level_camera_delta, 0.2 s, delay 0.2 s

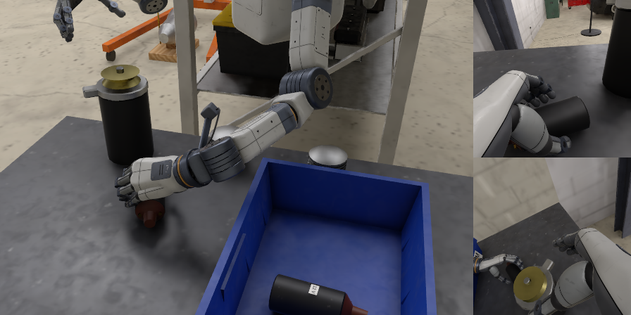R -294 343 1033, 56 59 -58, -77 10 -63, 96, tips 15 -12 123, 21 106 124, 4 106 125, -13 107 122, -28 104 102. L -165 585 780, -22 83 52, 98 19 10, 63, tips 15 -7 124, 21 -84 125, 4 -86 125, -12 -86 122, -27 -84 111. Camera 627, 0 55 83, 100 0 0

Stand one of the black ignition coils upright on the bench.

R500500500 L500521499500500500495t500498500i500501501m500502500r500502500l500499499
